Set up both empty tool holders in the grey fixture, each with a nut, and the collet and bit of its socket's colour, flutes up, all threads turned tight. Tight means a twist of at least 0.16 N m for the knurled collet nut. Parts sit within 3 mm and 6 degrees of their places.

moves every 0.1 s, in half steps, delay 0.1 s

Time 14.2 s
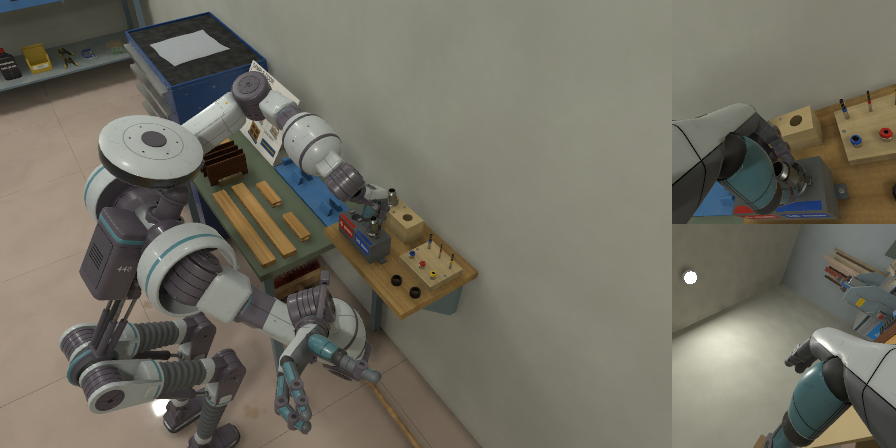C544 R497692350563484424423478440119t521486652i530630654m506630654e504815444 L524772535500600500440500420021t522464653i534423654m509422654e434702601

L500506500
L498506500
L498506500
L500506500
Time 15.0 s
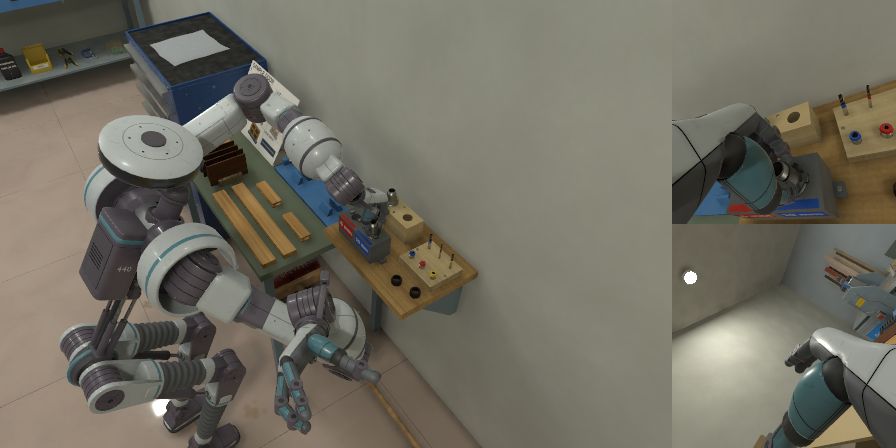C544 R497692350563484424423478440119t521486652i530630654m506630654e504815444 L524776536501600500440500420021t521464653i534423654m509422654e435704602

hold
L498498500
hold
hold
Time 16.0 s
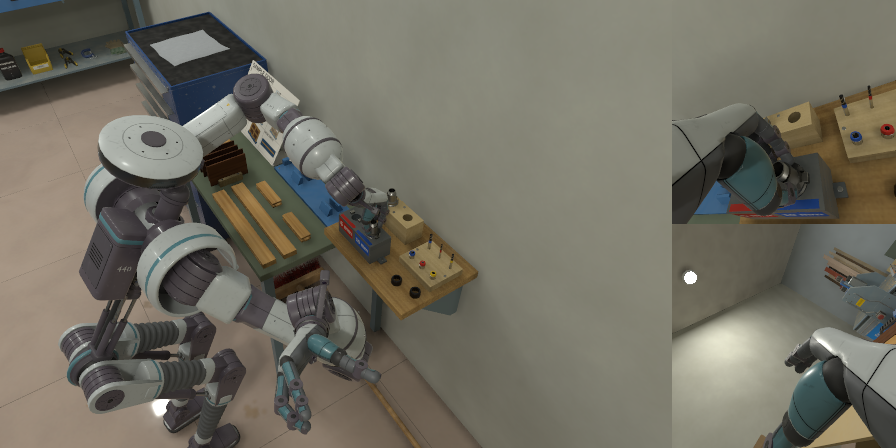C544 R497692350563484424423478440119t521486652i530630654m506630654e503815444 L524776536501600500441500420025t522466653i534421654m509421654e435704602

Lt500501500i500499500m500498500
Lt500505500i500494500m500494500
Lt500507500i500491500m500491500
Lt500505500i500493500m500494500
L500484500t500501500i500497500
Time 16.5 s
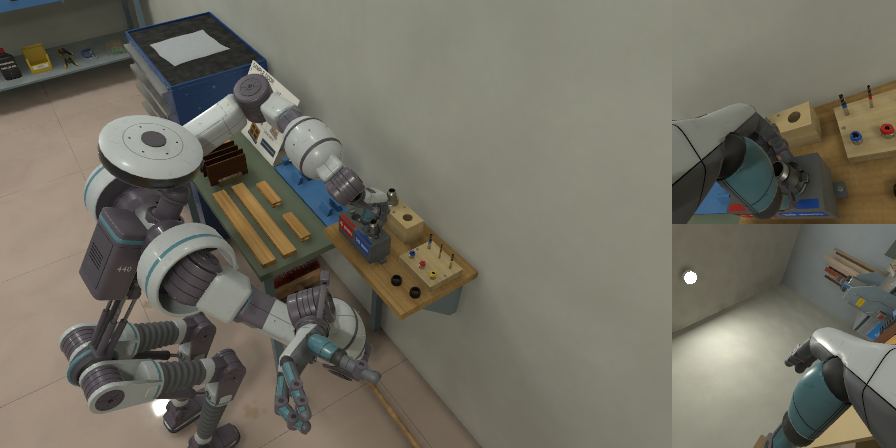C544 R497692350563484424423478440119t521486652i530630654m506630654e503815444 L524776536500600500440500420037t521471653i534414654m509414654e435704602

L500460500
L505444513500502500500
L515442530e481474510
L526450555e480478514
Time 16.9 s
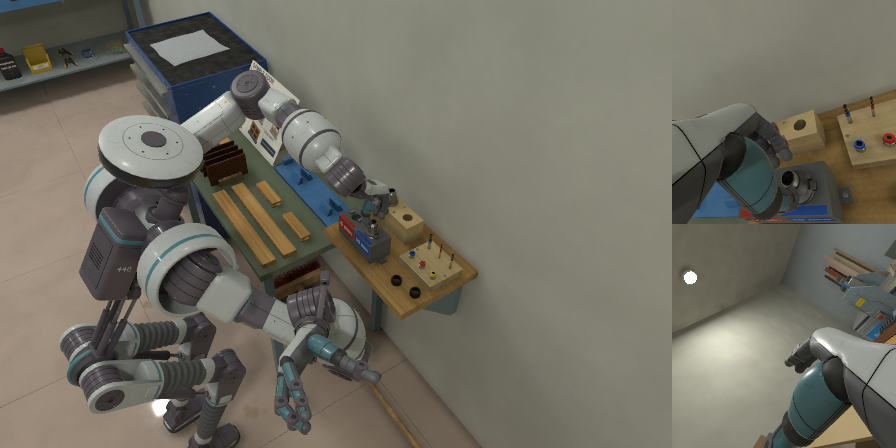C544 R497692350563484424423478440119t521486652i530630654m506630654e504815444 L524769536500600500440500420039t521471653i534413654m509412654e434702602

L534460574
L539472585
L542480589e483506528
L543490587e483504524
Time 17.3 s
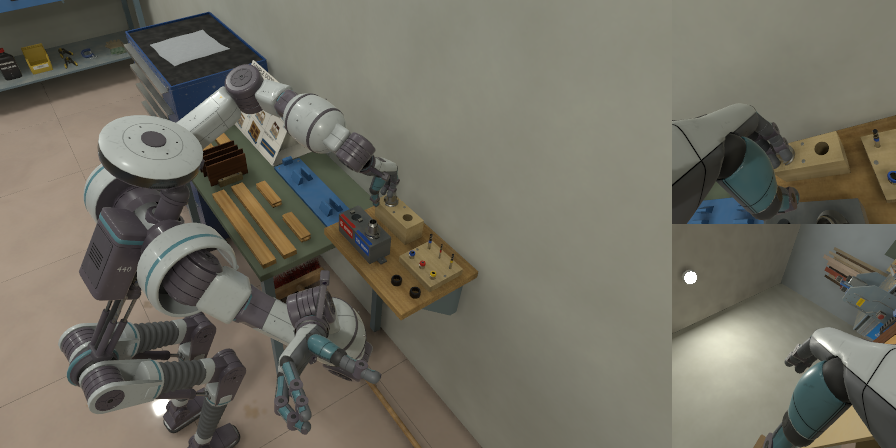C544 R497692350563484424423478440119t521486652i530630654m506630654e503815444 L532759553500600500440500420038t521471653i534413654m509412654e429700607

L541498587
L534518574
L526536557
L517534532
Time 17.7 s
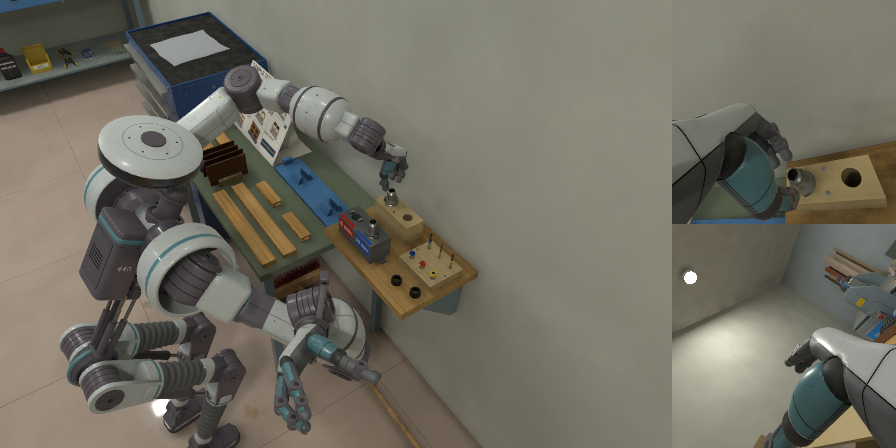C544 R497692350563484424423478440119t521486652i530630654m506630654e503815444 L540760571500600500440499420038t521471653i534413654m509412654e427703612

L507514513
hold
hold
L498516498
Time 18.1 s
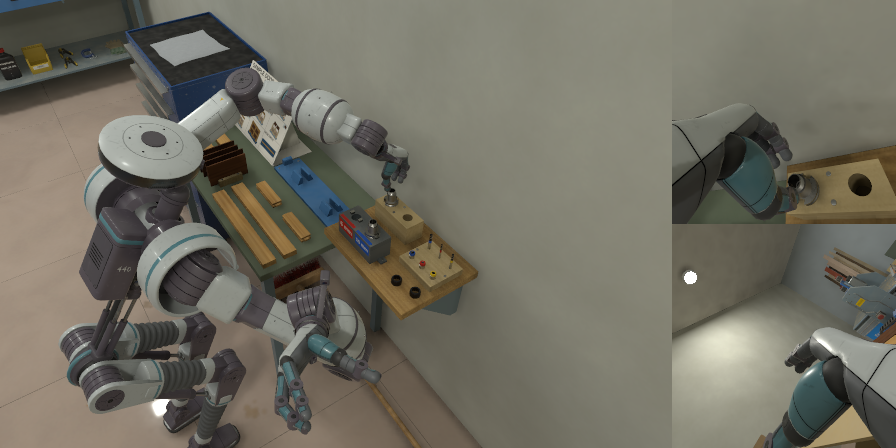C544 R497692350563484424423478440119t521486652i530630654m506630654e504815444 L541763574500600500440500420038t521471653i534413654m509412654e427706614

L500532498e502506500
L502544498
L500542498t500499500i500501500m500501500
L498538500t500497500
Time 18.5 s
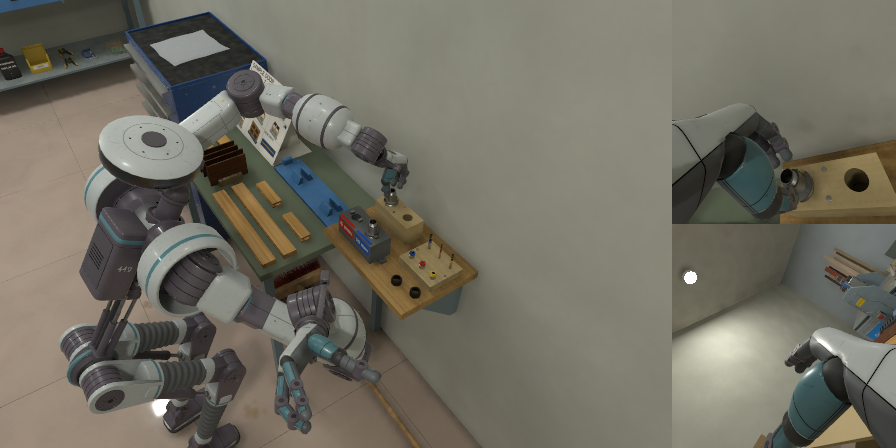C544 R497692350563484424423478440119t521486652i530630654m506630654e504815444 L542770573500600500440500420038t521471653i534413654m509412654e428707614

L500530500t500493499i499503500m500502500
L500520500t500498500i500502500
L500510500t500497500i500505500m500505500
Lt500498500
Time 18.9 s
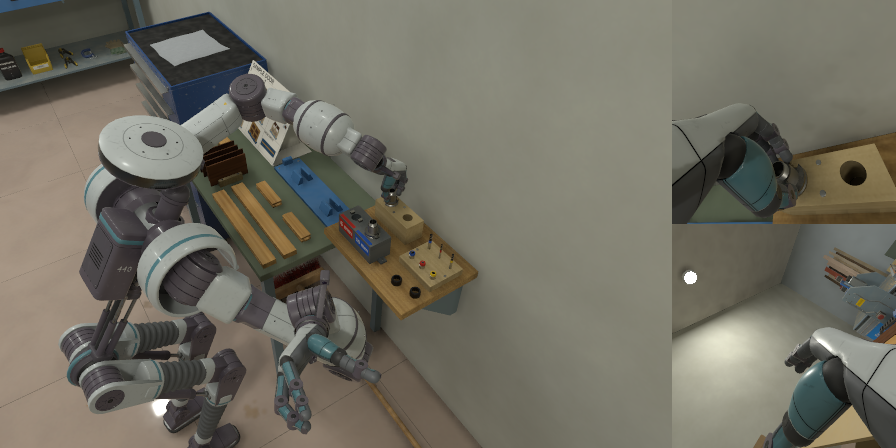C544 R497692350563484424423478440119t521486652i530630654m506630654e504815444 L542776573500600500440500420032t522467653i534415654m509414654e428711615

Lt500497500i500504500m500504500
Lt500497500i500505500m500504500
Lt500502500m500504500
Lt500501500i500501500m500501500
Lt501491498i499504499m500503499
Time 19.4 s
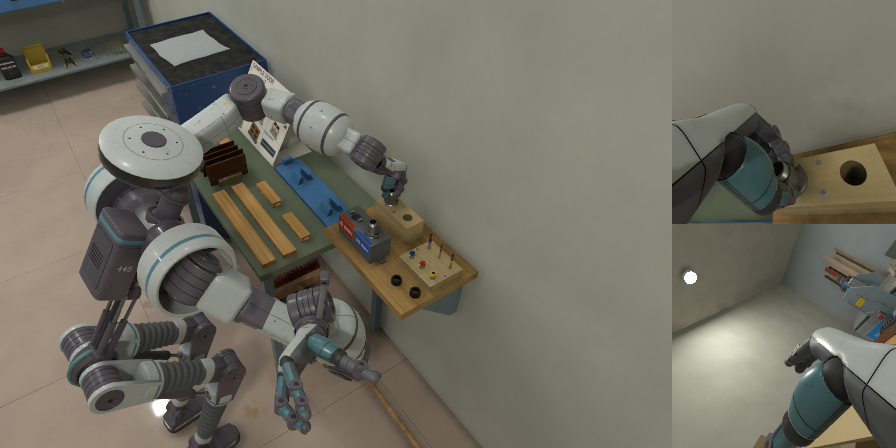C544 R497692350563484424423478440119t521486652i530630654m506630654e504815444 L542776573500600500440500420025t522466653i534421655m509421654e428711615

Lt501481495i498508497m500507497
Lt502476493i498511496m499509496
Lt502479494
Li499511497m499510496
Lm500509497
hold
Lt502481495i498510497m500508497
L500496500502502500500t502479494i498511497m500509497
L500474500502506500500t502477493i498512496m500510496
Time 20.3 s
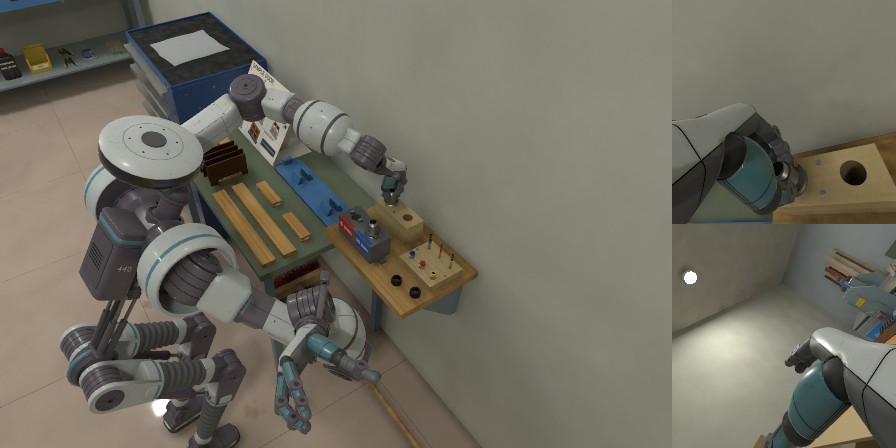C544 R497692350563484424423478440119t521486652i530630654m506630654e504815444 L541776573500600500440500420021t521463653i534422654m509422654e428712615

L500448500500510498500t502476493i498514496m500511496e488474503
L500432500500520498500t502476492m499512495e479468510
L498428498500530500500e472472517
L498430500500534500500e471480521
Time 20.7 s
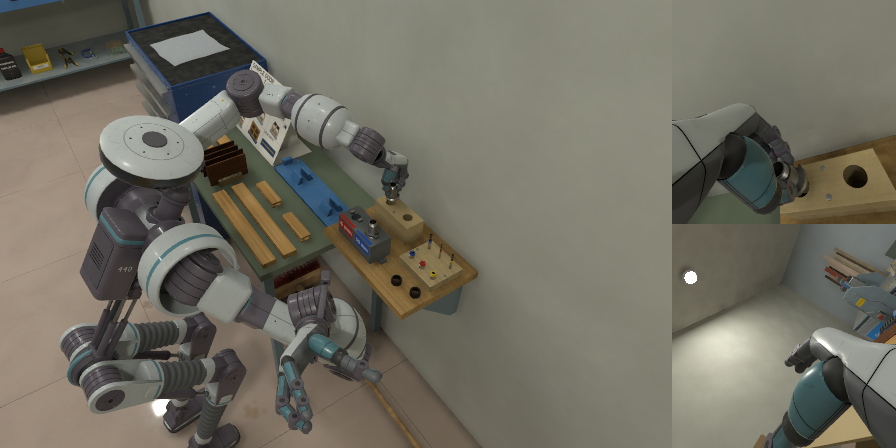C544 R497692350563484424423478440119t521486652i530630654m506630654e504815444 L542768573501600501433501426021t521463653i534422655m509422654e426707616

L496436500498534500500e471486523
L475442487498534500500e465484528
L451448470500534500500e456482533
L432462458500534500500e454484535
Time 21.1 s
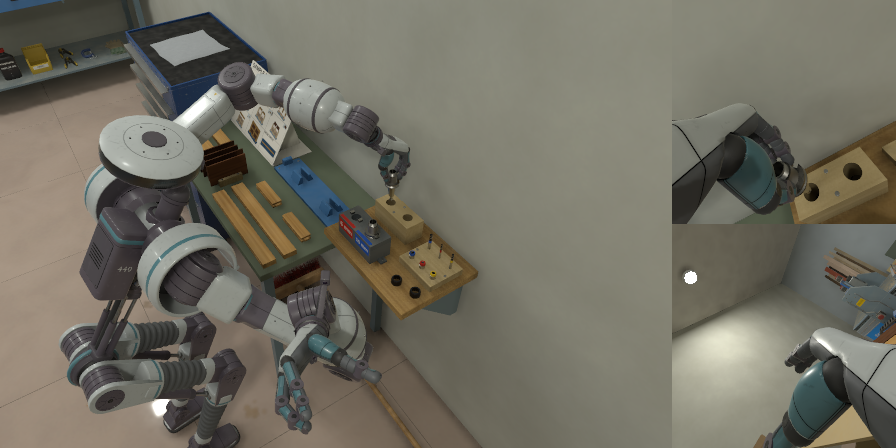C544 R497692350563484424423478440119t521486652i530630654m506630654e504815444 L540755572500600500416500445021t521463653i534422655m508422654e419704620

L425478453498534500500e454492537
L423490453498536500500e456500537
L425498453498534502500
L432508458498530502500
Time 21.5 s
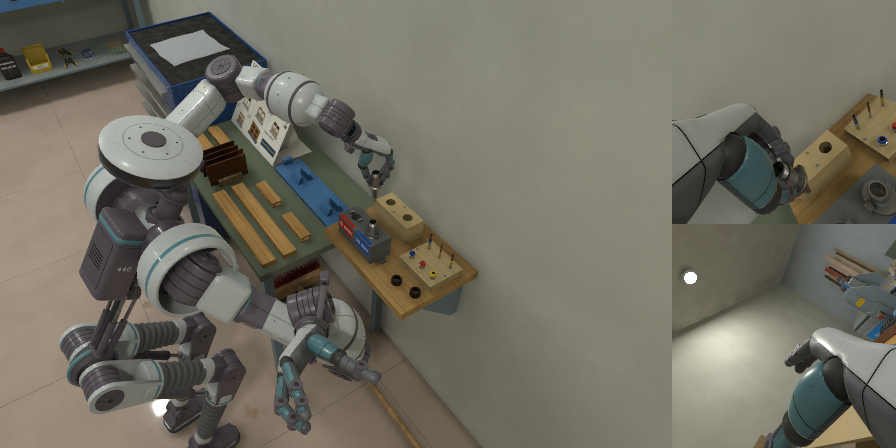C544 R497692350563484424423478440119t521486652i530630654m506630654e504816444 L524749562501600501405502469021t521463653i534422655m508422654e409701628

L443518466498528502500
L464532480500528502500e483524522
L485538490500528502500e490532521
L496542498498530502500e491542523
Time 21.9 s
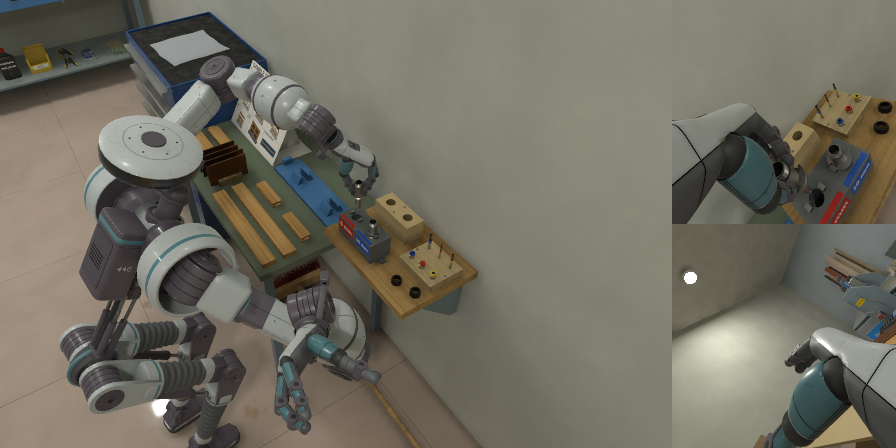C544 R497692350563484424423478440119t521486652i530630654m506630654e504815444 L513752555501600501401501488021t521463653i534422655m508422654e404706634

L500542500498534502500e494546521
L500540502498536500500e494546519
L500540500500534500500
L498540500500524500500
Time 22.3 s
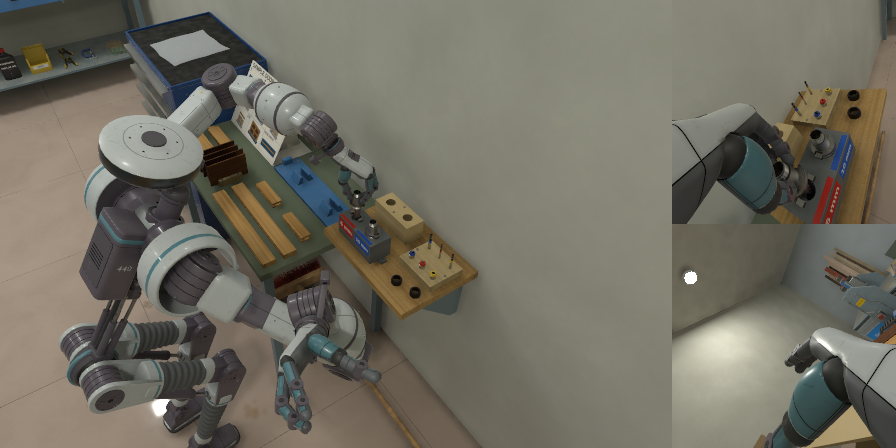C544 R497692350563484424423478440119t521486652i530630654m506630654e503815444 L512762555501600501401500513021t521463653i534422655m508422654e403715639

L498540500498516500500
L500522500
L500506500
L500494498500500500500
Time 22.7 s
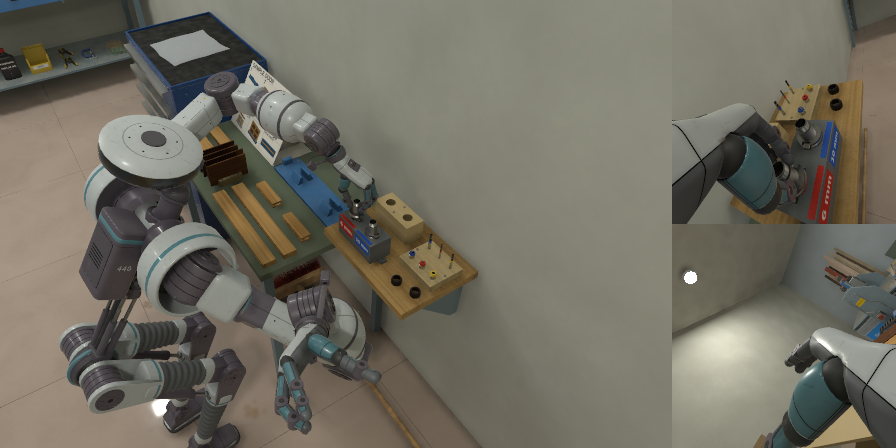C544 R497692350563484424423478440119t521486652i530630654m506630654e503815444 L512771555501600500404500529021t521463653i534422655m508422654e402723641

hold
L500496500t503477493i498513496m500511496
L500502500t503479493i498512496m500510496
L500506500t503480494i498511496m500509496
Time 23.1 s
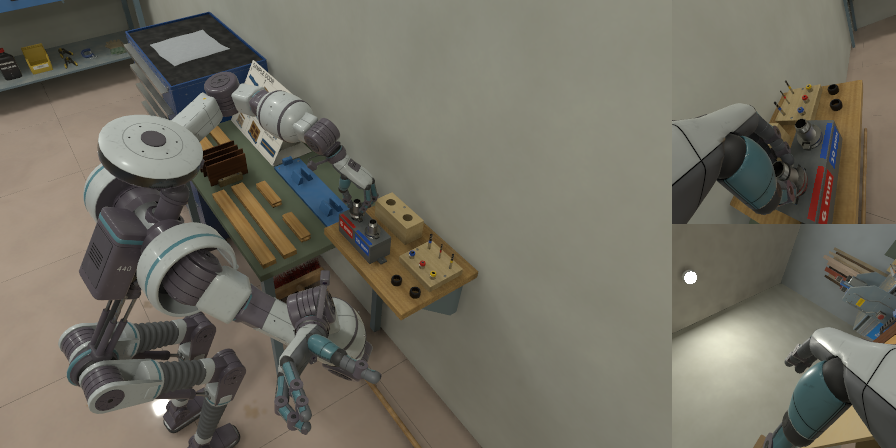C544 R497692350563484424423478440119t521486652i530630654m506630654e503815444 L512771555501600500404500530021t521463653i534422655m508422654e402723641

L498506500t503481495i498511497m500509497
L498506500t502482495i498510497m500508497
L500506500
L500510500t502483495m500507497
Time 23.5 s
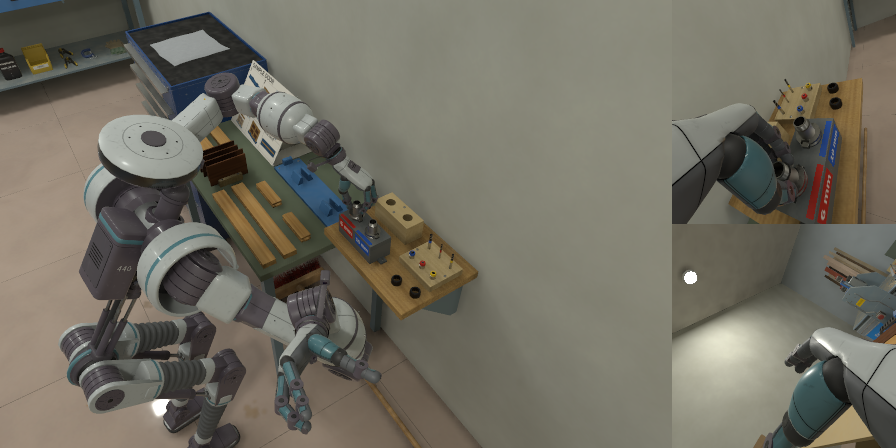C544 R497692350563484424423478440119t521486652i530630654m506630654e503815444 L512773555501600500404501529021t521463653i534422655m509422654e402723641

L500496500i499509497
L500496500
hold
hold
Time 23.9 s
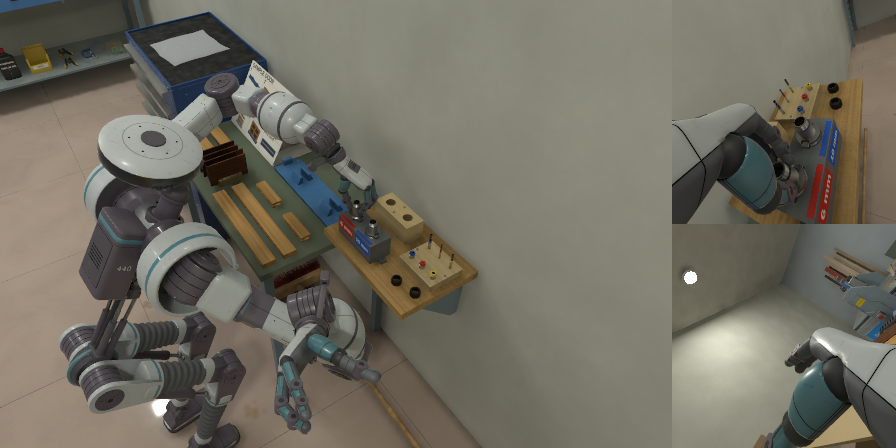C544 R497692350563484424423478440119t521486652i530630654m506630654e503815444 L512773555501600500404500529021t521463653i534422654m509422654e402724641

hold
hold
L500498498500496500500
L500498498500482500500
L500498500500476500500
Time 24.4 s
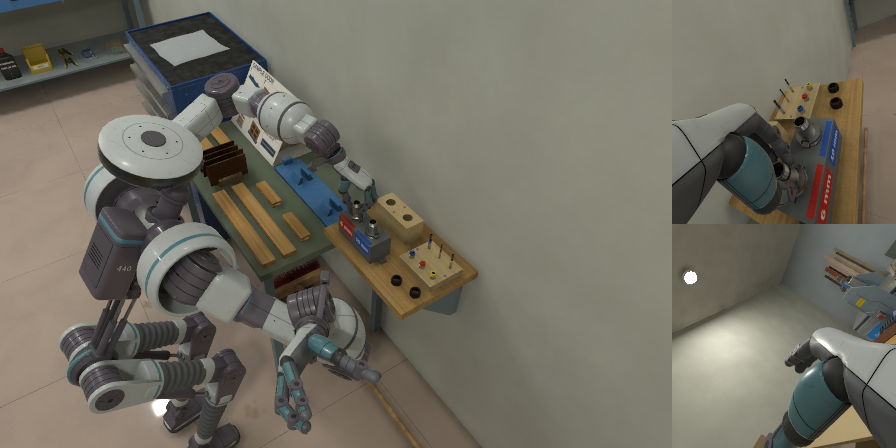C544 R497692350563484424423478440119t521486652i530630654m506630654e503815444 L512773555501600500404500528021t521463653i534422654m509422654e403724641

hold
L498500500
L498504500
L500506500
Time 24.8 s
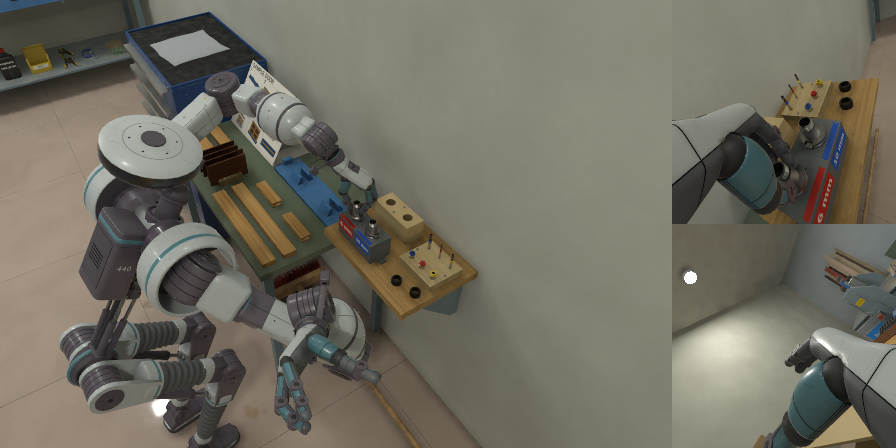C544 R497692350563484424423478440119t521486652i530630654m506630654e503815444 L512773555501600500402501518021t521463653i534422654m509422654e403722640

L500510500
L500498500
L500496500t503481495
hold
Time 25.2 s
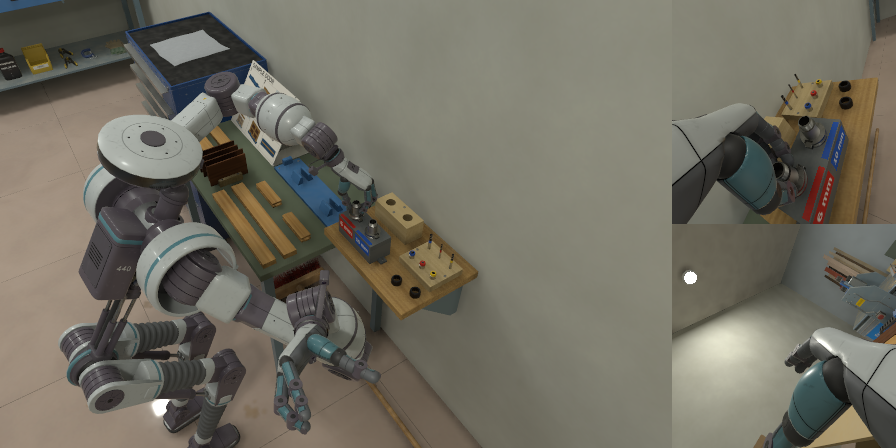C544 R496692350563484424423478440119t521486652i530630654m506630654e503815444 L512773555501600500402501518021t521464653i534422654m509422654e403722640

hold
hold
hold
L500496498500508500500
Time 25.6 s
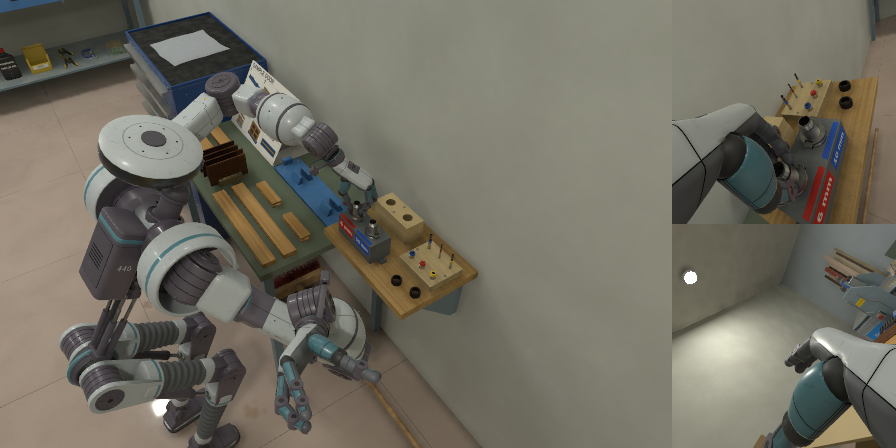C544 R497692350563484424423478440119t521486652i530630654m506630654e503815444 L512773555500600500402500518021t522463653i534422654m509422654e403722640

L500496500500534500500
L502496500500546500500
L502496502500528500500
L500498500t502483495
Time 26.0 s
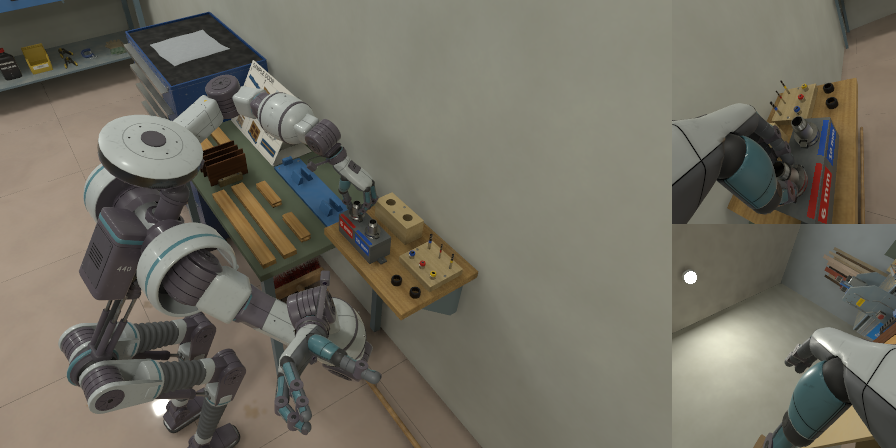C544 R497692350563484424423478440119t521486652i530630654m506630654e503815444 L512773555500600501407500537021t522463653i534422654m509422654e403726641

L500500498498502500500
L498504498
L500506500e500500500
L500510500e500498500
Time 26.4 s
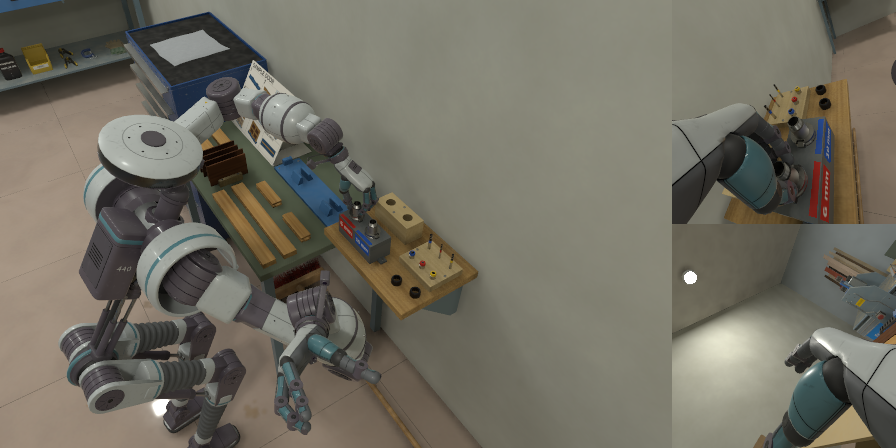C544 R497692350563484424423478440119t521486652i530630654m506630654e503815444 L512773555500600500409500541021t522463653i534422654m509422654e403728641

L500498500
Lt501482495i498512497m500508497
hold
hold
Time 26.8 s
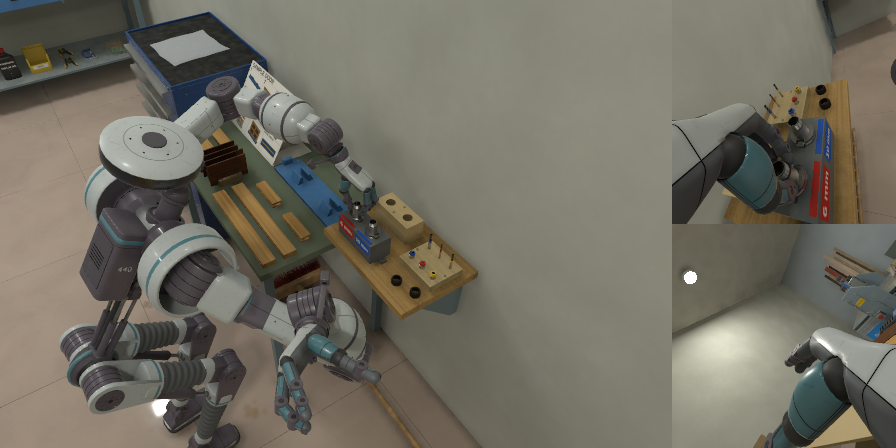C544 R497692350563484424423478440119t521486652i530630654m506630654e504815443 L512773555500600500409500541021t522462653i534421655m509421654e403727641

hold
hold
hold
L498498502500480500500e502502498
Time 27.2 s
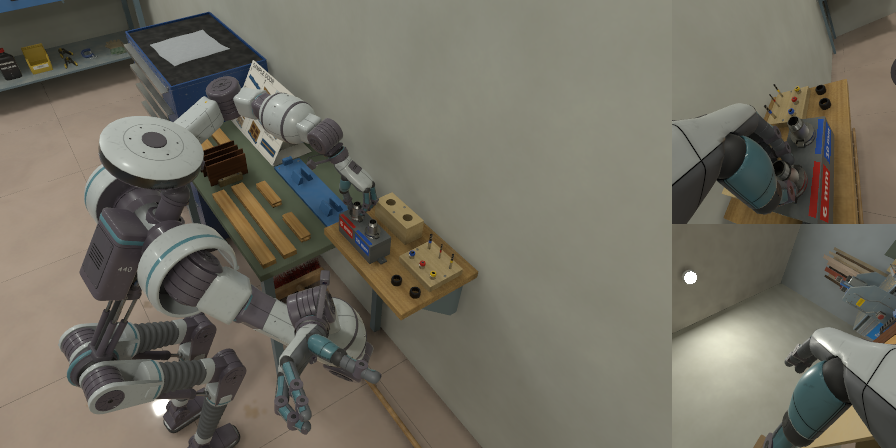C544 R497692350563484424423478440119t521486652i530630654m506630654e504815443 L512773555500600500409500541021t522463653i534421655m509421654e403727641

L498496500500450500500t502483495i498510496e513524495
L498496498500436498500e527552489
L500496498502456498500e527554489
hold
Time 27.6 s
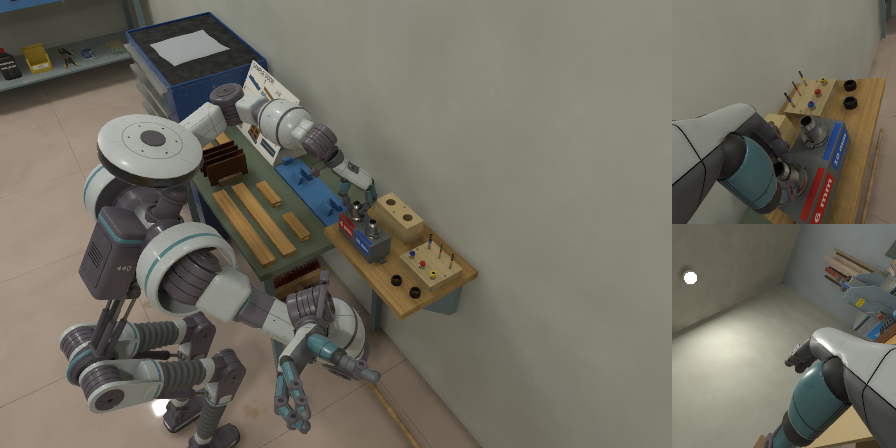C544 R497692350563484424423478440119t521486652i530630654m506630654e503815444 L512773555500600500400500508021t521463653i534422654m509421654e405733640

L500498498e506514497
L498502500500500500500
L498506500t503481494i498511497
L500508500
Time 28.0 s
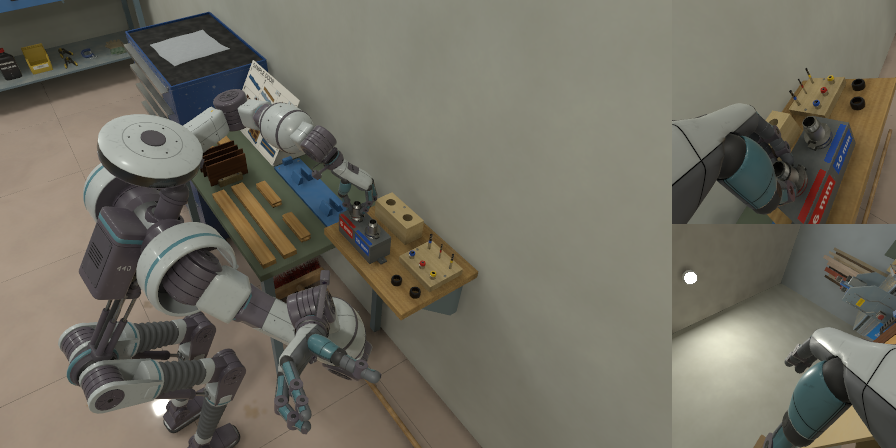C544 R497692350563484424423478440119t521486652i530630654m506630654e503815444 L512773555500600500400500505021t521463653i534422654m509421654e408737640

L500498500m499509497
hold
hold
L500498500
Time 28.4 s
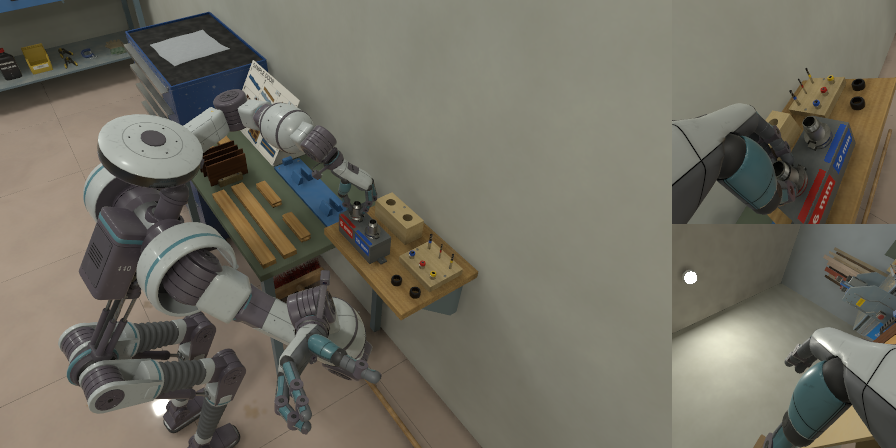C544 R497692350563484424423478440119t521486652i530630654m506630654e503815444 L512773555500600500400500505021t522463653i534421655m509422654e407738640

hold
hold
L500498500500502500500
L500498500500522500500t502482495m500508497
L500496500500548500500
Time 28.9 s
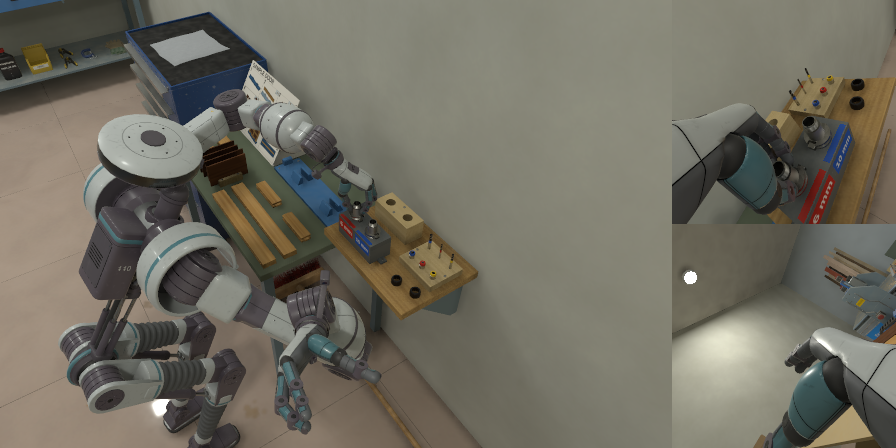C544 R497692350563484424423478440119t521486652i530630654m506630654e503815444 L512773555500600500400500508021t522463653i534421655m509422654e407738640

L500496502500560500500
L500496500498562500500t501483495i498510497m500507497e493526505
L502494500498544500500
Lt501484495
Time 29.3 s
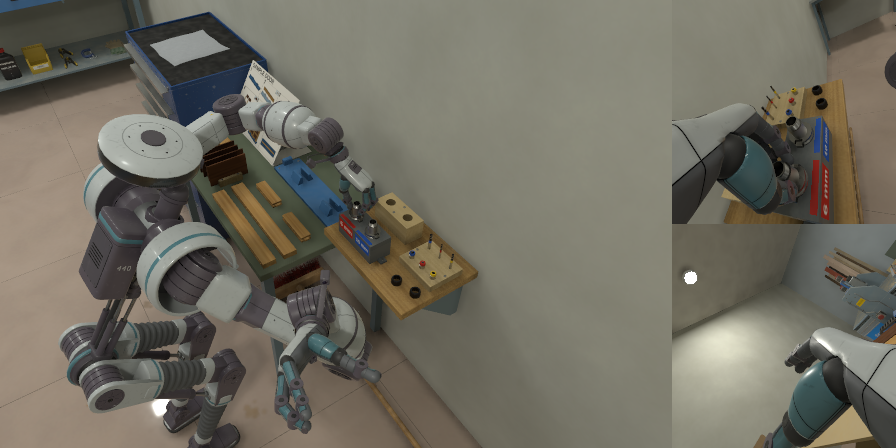C544 R497692350563484424423478440119t521486652i530630654m506630654e503815444 L512773555500600501411500545021t522463653i534421655m509422654e406743641

L500498498
L498502498
L498506500
L500508500
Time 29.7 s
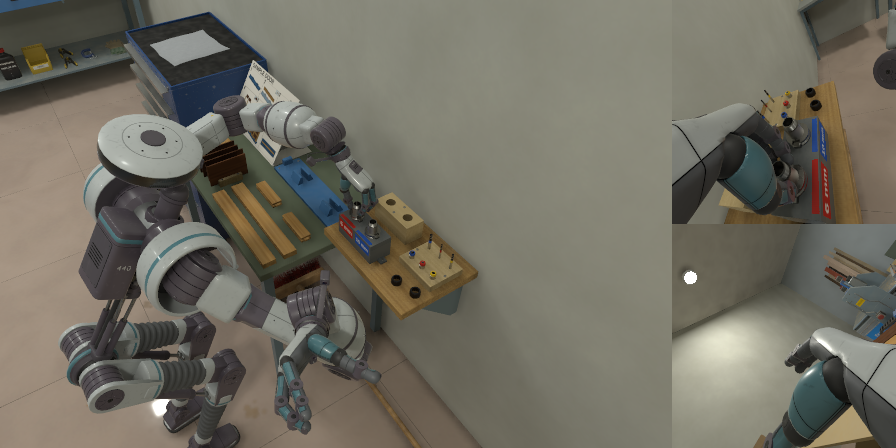C544 R497692350563484424423478440119t521486652i530630654m506630654e503815444 L512773555500600501414500551021t522463653i534421655m509422654e406744641

L500498500t502482495i499511497m500508497
Lt502481495
hold
hold
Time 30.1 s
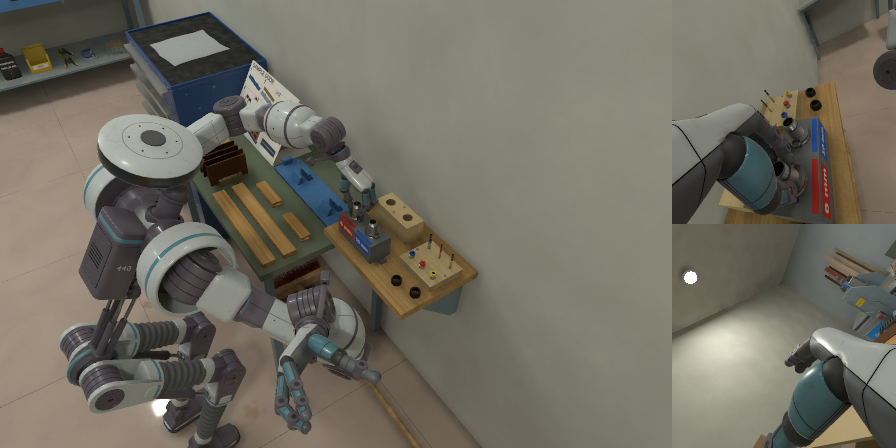C544 R497692350563484424423478440119t521486652i530630654m506630654e503815444 L512773555500600500414500551021t522463653i534422655m509422654e406744641

hold
hold
L500498500500504500500
L500500500500520500500t502483495
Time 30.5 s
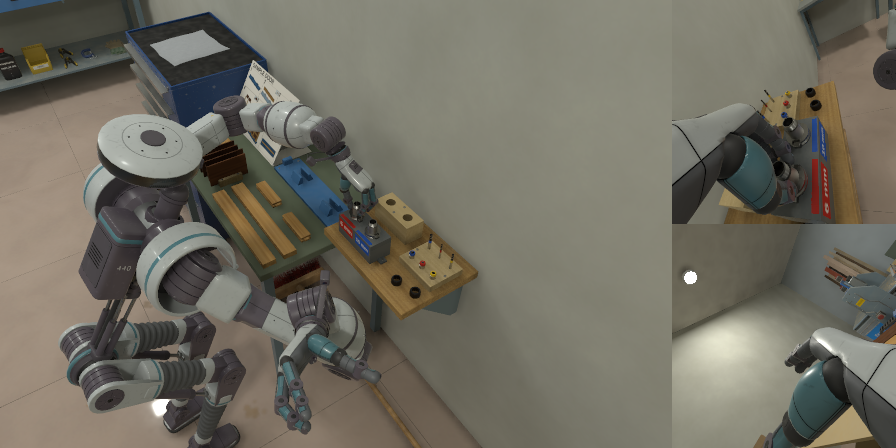C544 R497692350563484424423478440119t521486652i530630654m506630654e503815444 L512773555500600500414500551021t522463653i535422655m509422654e406744641

L500500500500530498500
L500500500498516500500t502484495i498510497m499507497
L500500500498496500500i498509497
L500500500500488500500t502485496
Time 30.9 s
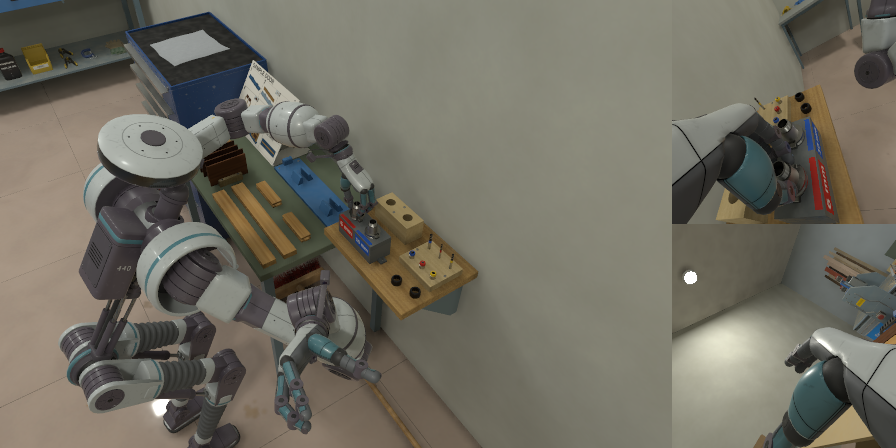C544 R497692350563484424423478440119t521486652i530630654m506630654e503815444 L512773555500600500422500562021t522463653i534422655m509422654e407746640

L500500500500488500500t502484496
L500500500500490500500
L500500500500492500500t502482495i498510497m500508497
L500500500500494500500
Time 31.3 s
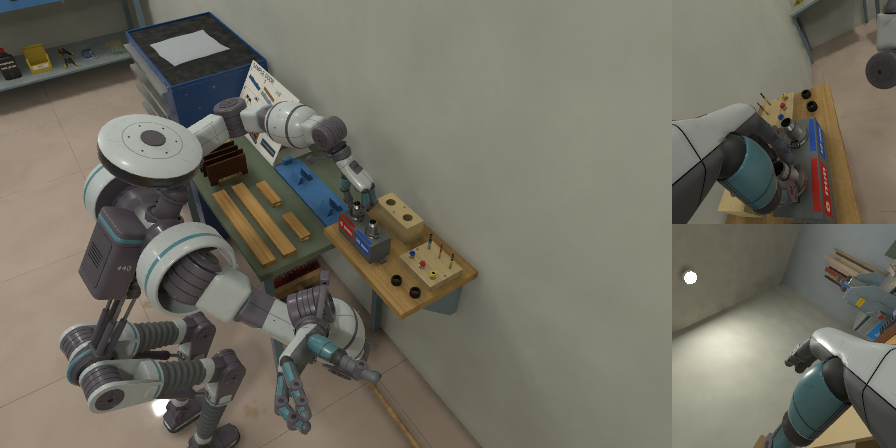C544 R497692350563484424423478440119t521486652i530630654m506630654e503815444 L512773555500600500417500555021t522463653i534422655m508422654e406746641

L500500500500494500500
L500500500500492500500
L500500500500492500500e496490504
L500500500500494500500
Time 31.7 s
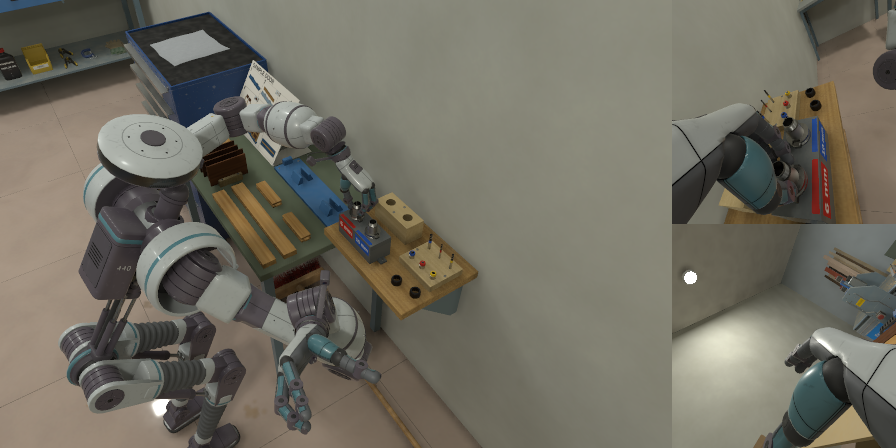C544 R497692350563484424423478440119t521486652i530630654m506630654e503815444 L512773555500600500414500551021t522463653i534422655m509422654e406745641

L500500500500494498500
L500500500500492498500
L500500502500492500500
L500500500500494500500
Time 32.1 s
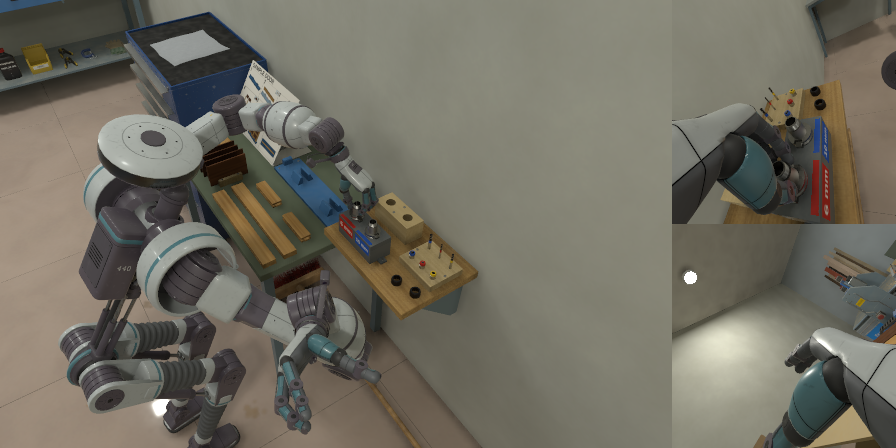C544 R497692350563484424423478440119t521486652i530630654m506630654e503815444 L512773555500600501412500547021t522463653i534421655m509422654e406743641

L500500500500494500500
L498500500500494500500
L500500500500494500500
L500500500500492500500
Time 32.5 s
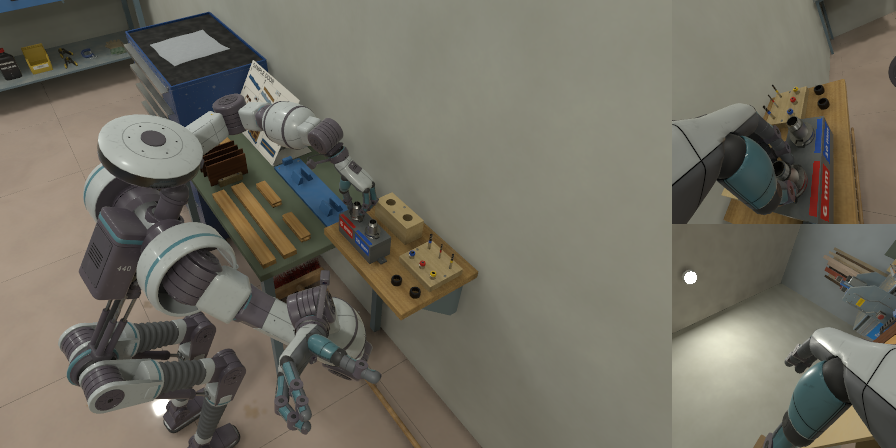C544 R497692350563484424423478440119t521486652i530630654m506630654e503815444 L512773555500600501409500542021t522463653i534421655m509422654e406743641

L500500500500492500500
hold
hold
L500500500500496500500
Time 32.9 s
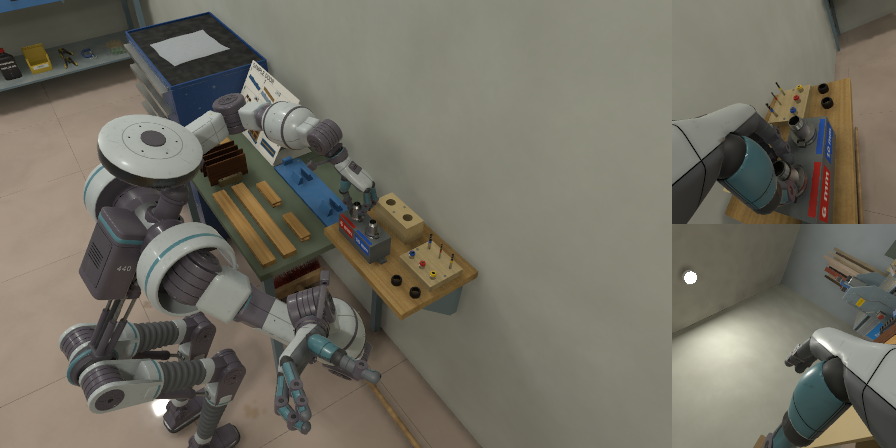C544 R497692350563484424423478440119t521486652i530630654m506630654e503815444 L512773555500600501408500538021t522463653i534421655m509422654e406742641

L500500500500492500500
L500500500500492498500
L500498500500492498500
L500498500500494500500
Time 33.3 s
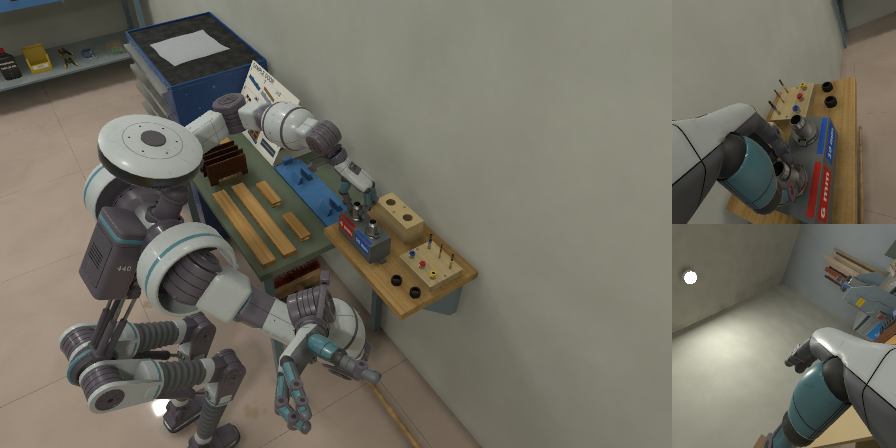C544 R497692350563484424423478440119t521486652i530630654m506630654e503815444 L512774555500600501406500533021t522463653i534421655m509422654e406742641

L500498500500494500500t501483495m500507497
L500496500500494498500
L500494500500492498500
L500496500500492500500
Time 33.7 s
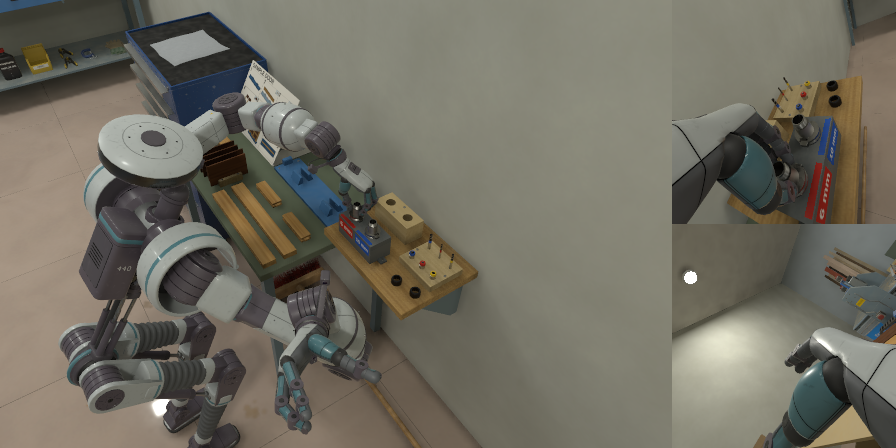C544 R497692350563484424423478440119t521486652i530630654m506630654e503815444 L512774555500600501404500529021t522463653i534421655m509422654e406741641

L500496500500494500500
L500496500500494500500
L500498500500494500500
L500498498500494500500
